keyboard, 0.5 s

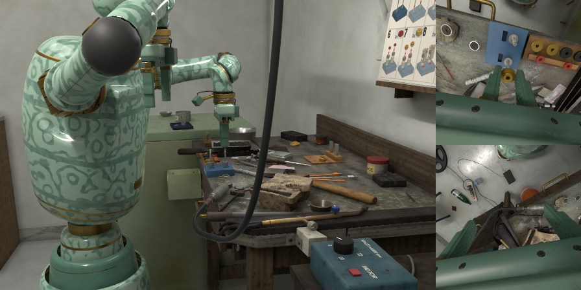R -137 107 974, 0 100 0, 17 0 98, 110. L 13 279 1294, -1 100 0, -14 -1 99, 23. Base. Camera 376, -1 22 98, 100 2 0

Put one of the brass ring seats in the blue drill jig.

L> a1 f16 x10
